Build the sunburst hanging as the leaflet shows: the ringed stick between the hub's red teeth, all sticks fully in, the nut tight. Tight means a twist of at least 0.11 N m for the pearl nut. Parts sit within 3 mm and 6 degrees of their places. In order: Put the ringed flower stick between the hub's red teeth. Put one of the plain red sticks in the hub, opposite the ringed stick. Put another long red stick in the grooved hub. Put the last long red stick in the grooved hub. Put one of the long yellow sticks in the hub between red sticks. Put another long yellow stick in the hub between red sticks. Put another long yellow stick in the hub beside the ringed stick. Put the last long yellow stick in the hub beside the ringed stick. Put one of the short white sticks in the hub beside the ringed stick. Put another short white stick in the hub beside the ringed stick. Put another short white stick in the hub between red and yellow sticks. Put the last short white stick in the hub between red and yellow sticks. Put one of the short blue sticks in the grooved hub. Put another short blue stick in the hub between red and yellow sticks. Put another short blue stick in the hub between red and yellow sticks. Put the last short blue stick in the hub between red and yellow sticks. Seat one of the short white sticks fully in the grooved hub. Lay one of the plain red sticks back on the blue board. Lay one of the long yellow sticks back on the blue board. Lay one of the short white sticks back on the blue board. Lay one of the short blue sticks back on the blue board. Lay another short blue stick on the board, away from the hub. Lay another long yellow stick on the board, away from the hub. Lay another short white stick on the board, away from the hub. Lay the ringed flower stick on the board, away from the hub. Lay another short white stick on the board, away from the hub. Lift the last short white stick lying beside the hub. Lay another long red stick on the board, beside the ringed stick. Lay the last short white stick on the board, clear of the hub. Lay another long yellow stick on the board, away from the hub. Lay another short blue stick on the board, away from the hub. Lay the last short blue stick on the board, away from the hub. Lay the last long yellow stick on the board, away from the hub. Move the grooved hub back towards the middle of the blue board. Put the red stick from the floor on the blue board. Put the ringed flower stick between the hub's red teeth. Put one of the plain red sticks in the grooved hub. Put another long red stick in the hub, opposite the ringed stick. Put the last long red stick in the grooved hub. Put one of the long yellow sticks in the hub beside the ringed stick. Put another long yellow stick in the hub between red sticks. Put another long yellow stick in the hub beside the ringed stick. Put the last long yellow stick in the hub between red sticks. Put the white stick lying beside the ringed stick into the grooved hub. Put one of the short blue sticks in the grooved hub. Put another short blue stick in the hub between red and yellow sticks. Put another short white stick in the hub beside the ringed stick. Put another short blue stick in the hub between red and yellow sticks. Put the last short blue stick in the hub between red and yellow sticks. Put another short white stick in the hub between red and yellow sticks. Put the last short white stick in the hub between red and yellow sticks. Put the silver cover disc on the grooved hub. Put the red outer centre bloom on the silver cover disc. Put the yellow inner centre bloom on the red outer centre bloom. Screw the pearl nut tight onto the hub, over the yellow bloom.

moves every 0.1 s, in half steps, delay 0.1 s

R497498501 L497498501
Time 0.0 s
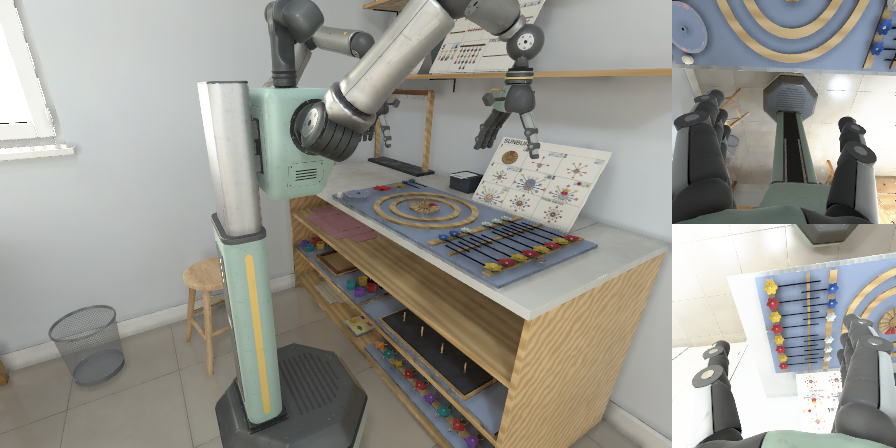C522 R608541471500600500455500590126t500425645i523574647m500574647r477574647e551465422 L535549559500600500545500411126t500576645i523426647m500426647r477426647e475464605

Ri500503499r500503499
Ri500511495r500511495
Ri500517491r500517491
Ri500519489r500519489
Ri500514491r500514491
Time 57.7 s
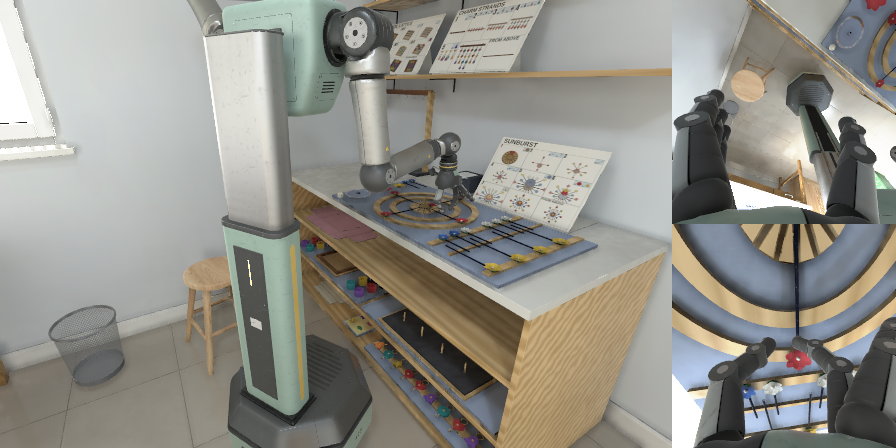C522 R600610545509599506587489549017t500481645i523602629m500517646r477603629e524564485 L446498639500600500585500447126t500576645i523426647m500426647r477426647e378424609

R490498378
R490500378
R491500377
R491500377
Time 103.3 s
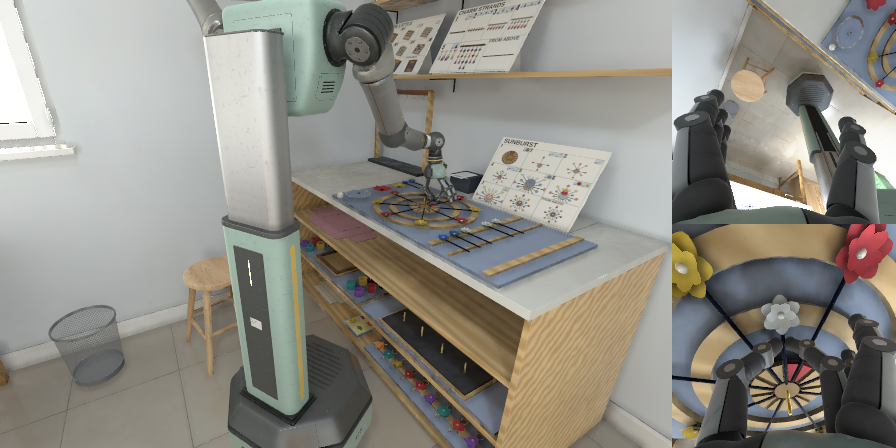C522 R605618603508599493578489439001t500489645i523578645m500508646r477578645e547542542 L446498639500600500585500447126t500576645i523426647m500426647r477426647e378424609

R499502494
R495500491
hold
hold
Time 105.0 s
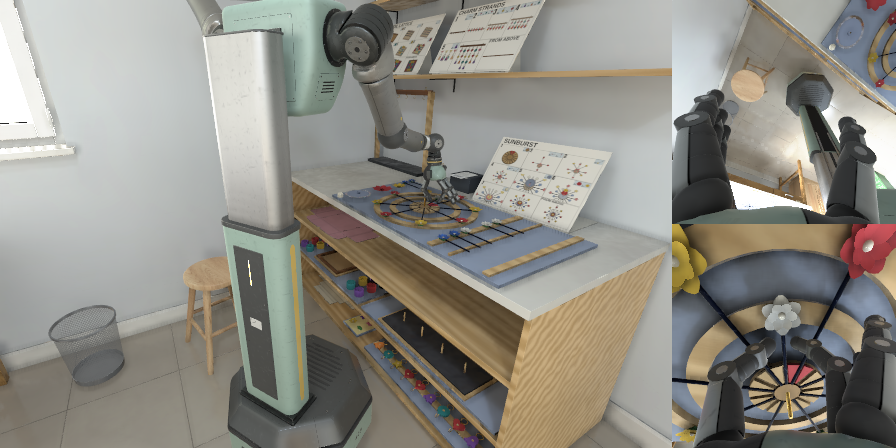C522 R604619603508599493578489439018t500480644i523595636m500516647r477596635e546543542 L446498639500600500585500447126t500576645i523426647m500426647r477426647e378424609

R500494496t500497501i500509492
R500486496t500499501r500503497
R502476495t500503501i500507494
R504468491500498500500t500504500i500504496
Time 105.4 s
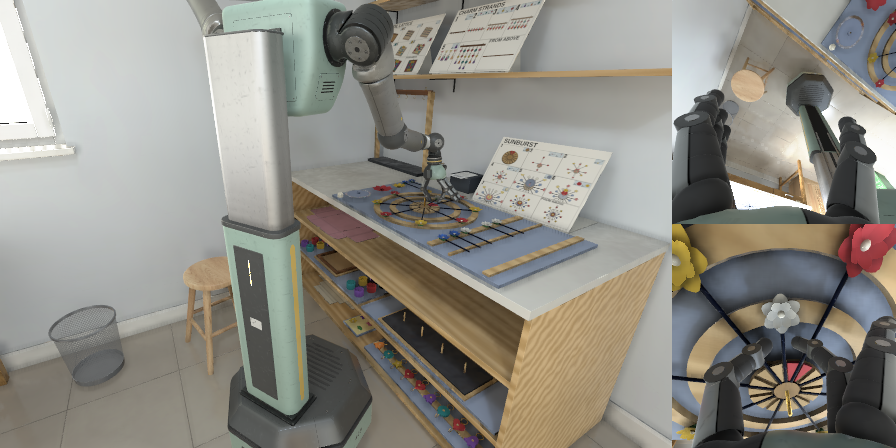C522 R604617603508599493578489439021t500477645i523599632m500516647r477601631e547543541 L446498639500600500585500447126t500576645i523426647m500426647r477426647e378424609

R513466478500490500500t500504500i500504497r500503497
R526468458500482500500i500501499
R539478435500472500500
R551488418500462500500
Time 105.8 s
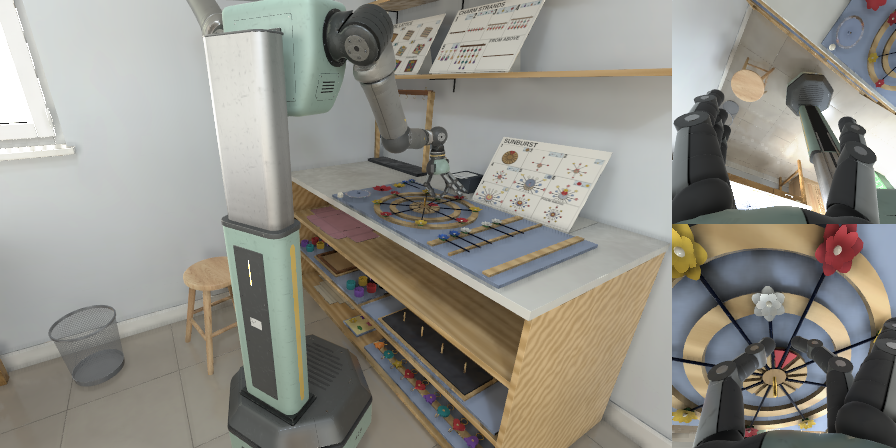C522 R608610596509599494584489447018t500481645i523603629m500516647r477600631e551548531 L446499639500600500585500447126t500576645i523426647m500426647r477426647e378424609

R559496403501454502500i500501499
R562498397501452502500
R564498396500452500500
R564498396500450500500
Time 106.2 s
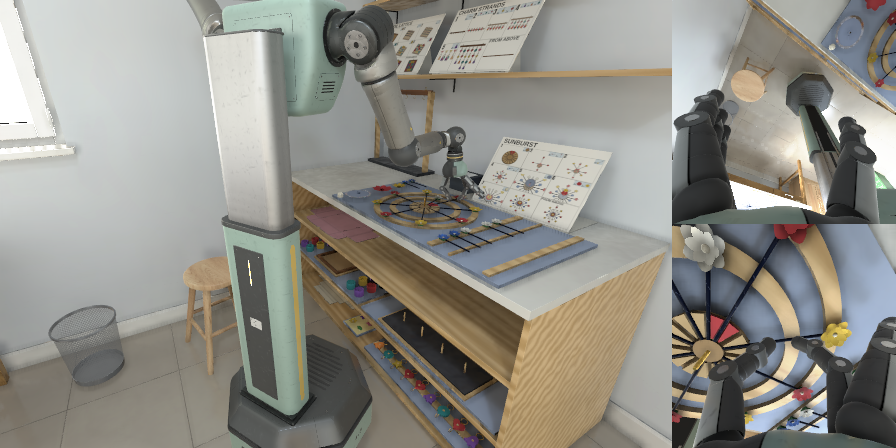C522 R621609576510599497597489479017t500481645i523601630m500516647r477600631e553554515 L446498639500600500585500447126t500576645i523426647m500426647r477426647e378424609

R565500393500450500500
R564500396502452499500
R562504397502452499500
R560508398500452500500
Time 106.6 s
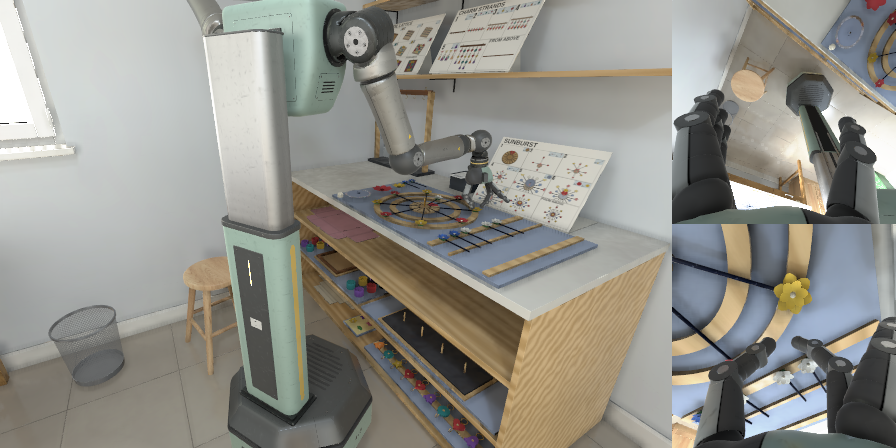C522 R635609553511599502598489516017t500481645i523601630m500516647r477600631e552556507 L446498639500600500585500447126t500576645i523426647m500426647r477426647e378424609

R553510410500458500500
R544508428500466500500
R530510449500476500500
R518514469500486500500
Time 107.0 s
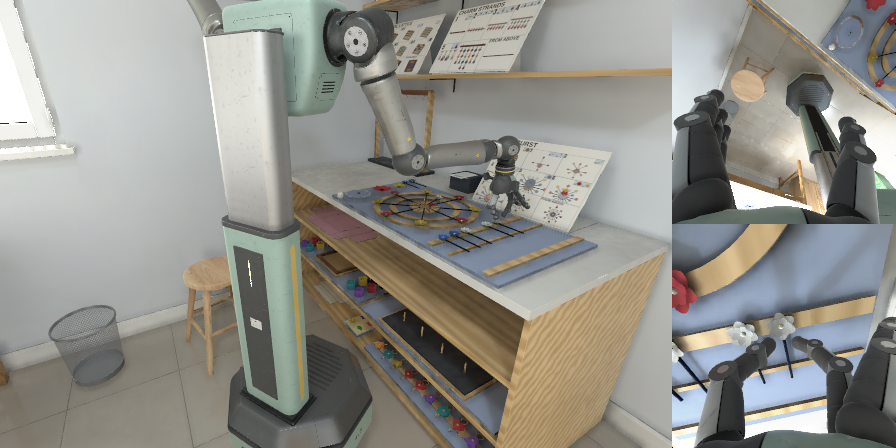C522 R646612536509599505589489544017t500481645i523601630m500516647r477600631e555555505 L446498639500600500585500447126t500576645i523426647m500426647r477426647e378424609

R508512485499494498500
R502504495499498498500
hold
hold
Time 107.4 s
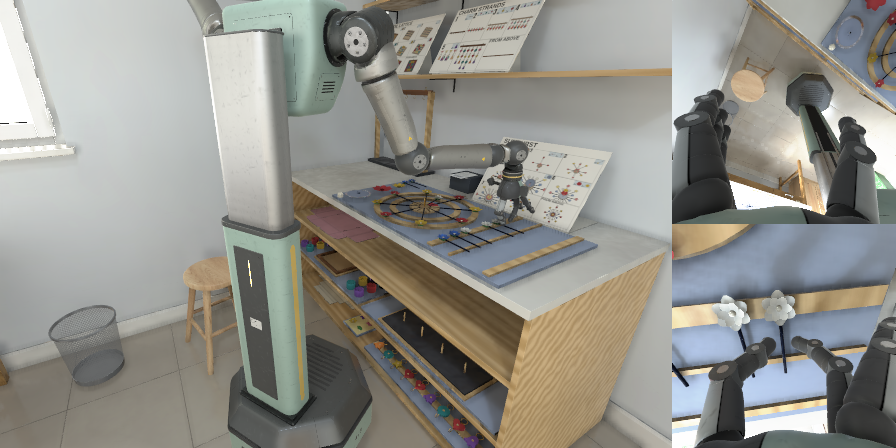C522 R648614533509599505587489548017t500481645i523601630m500516647r477600631e555555505 L446498639500600500585500447126t500576645i523426647m500426647r477426647e378424609

hold
hold
R497498499
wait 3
R497510499t500504500i500501499m500496500r500502498
R497522499t500505500m500495500
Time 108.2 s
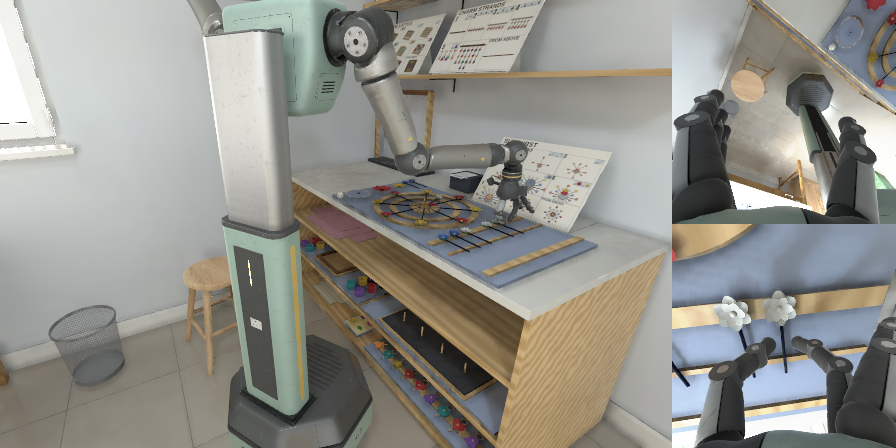C522 R648616533509599505587489548015t500483645i523601631m500515647r477600631e555555505 L446498639500600500585500447126t500576645i523426647m500426647r477426647e378424609

R497524499t500505500m500495500
R500518500t500505500m500495500
R499510498t500505500i500502498m500495500
Rt500505500m500495500
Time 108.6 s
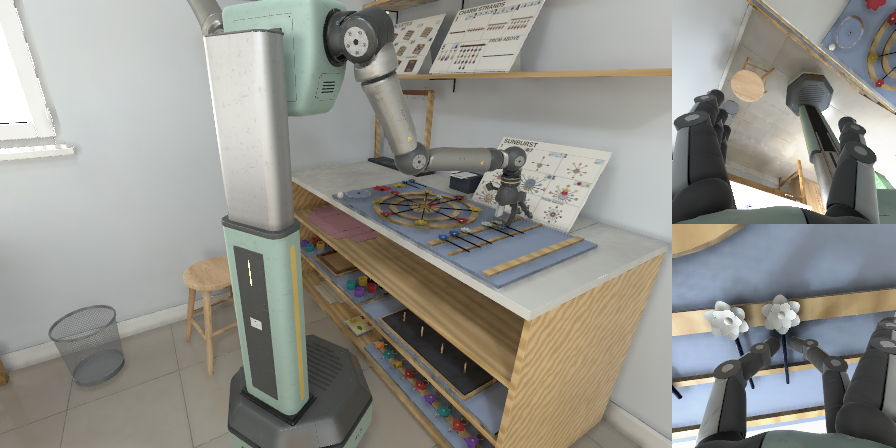C522 R648619533509599505587489548005t500488645i523601631m500510647r477600632e555555505 L446498639500600500585500447126t500576645i523426647m500426647r477426647e378424609

Rt500505500m500495500
Rt500501499m500497498
Rt500504498i500500499m500492496r500501499
Rt500505497i500496503m500489494r500497502
Ri500494505m500490496r500494505
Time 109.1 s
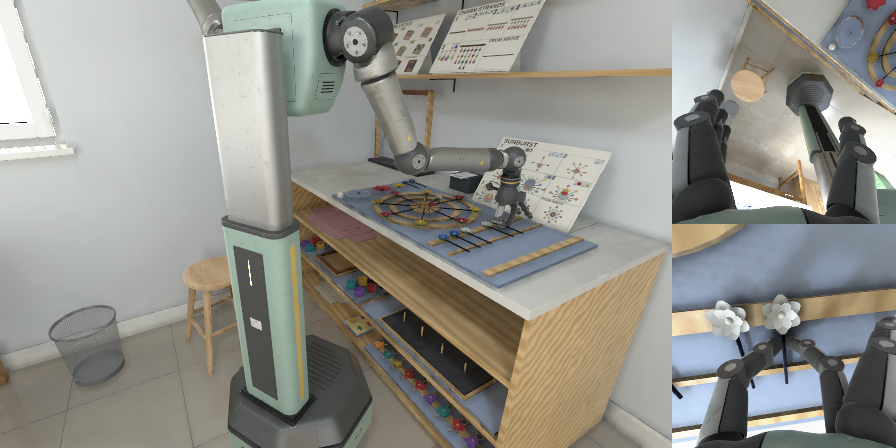C522 R648619533509599505587489548001t500489645i523599632m500508646r477599633e555555505 L446498639500600500585500447126t500576645i523426647m500426647r477426647e378424609

Rt500506498i500494504r500494505
Ri500496503r500496503
Ri500497502r500497502
Ri500495503r500497502
R500494500i500497502
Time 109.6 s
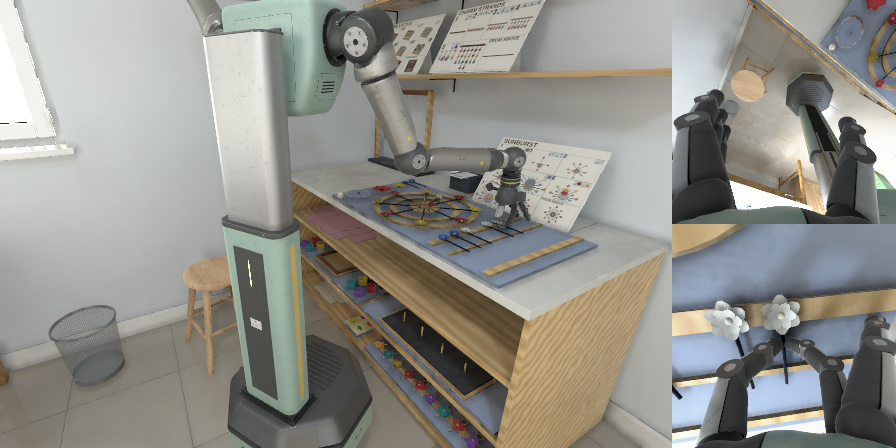C522 R648619533509599505587489548000t500490644i523590639m500508646r477590639e555555505 L446498639500600500585500447126t500576645i523426647m500426647r477426647e378424609

R500486500i500497502r500498501
R499474498i500497502r500498501
R496466500500502500500i500498501r500498501
R490466512500514500500r500496502
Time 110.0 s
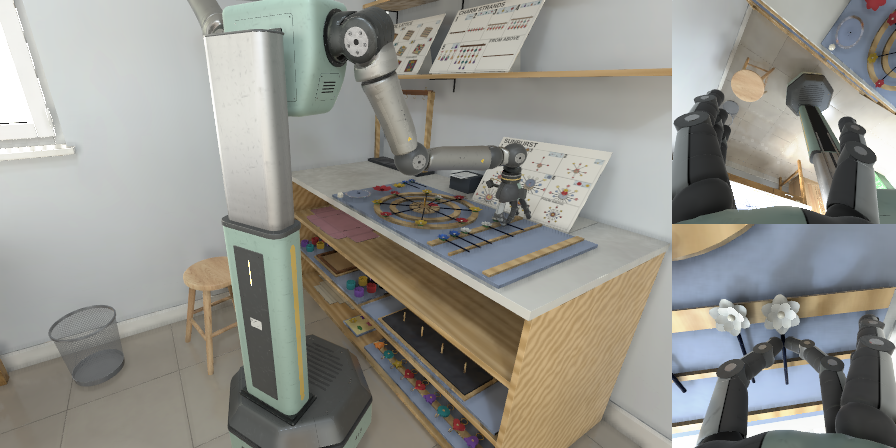C522 R648614533510599505587489548000t500490645i523586642m500508646r477588641e555555505 L446498639500600500585500447126t500576645i523426647m500426647r477426647e378424609

R482470527500530500500
R471478548500548500500i500498501r500496502
R461486565500564500500r500496502
R453494575500576500500
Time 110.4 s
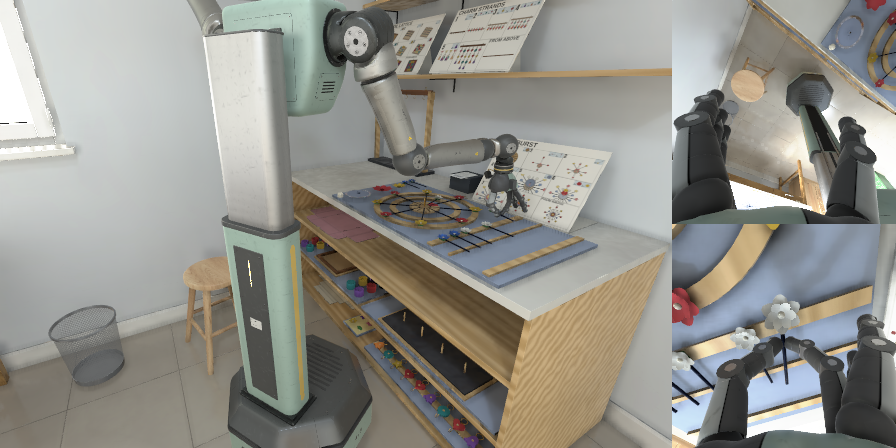C522 R642610543511599502598489515000t500490645i523585642m500508646r477583643e554556505 L446498639500600500585500447126t500576645i523426647m500426647r477426647e378424609

R449498582498584501500i500498501r500496502
R448498582498586501500
R448498582500586500500
R447498585500588500500i500498501r500498501
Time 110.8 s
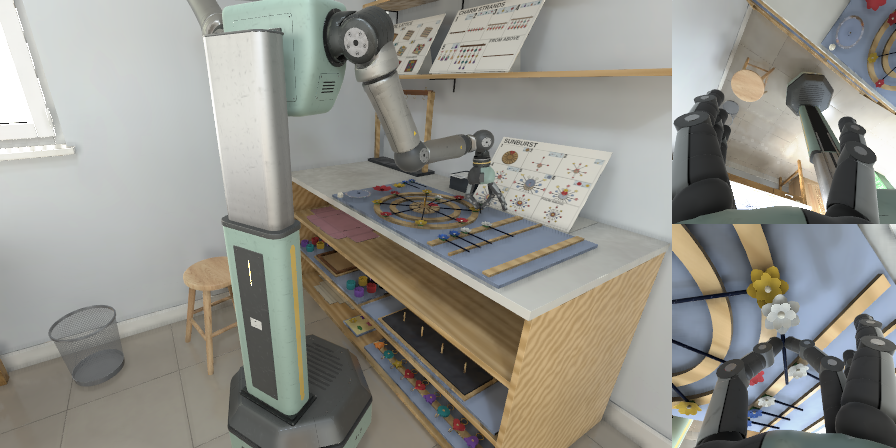C522 R631610561509599495588489453000t500490645i523583643m500508646r477580644e556553512 L446498639500600500585500447126t500576645i523426647m500426647r477426647e378424609

R448498584500588500500e516462581
R450502583498586501500
R450508579498582501500
R456512567499570498500
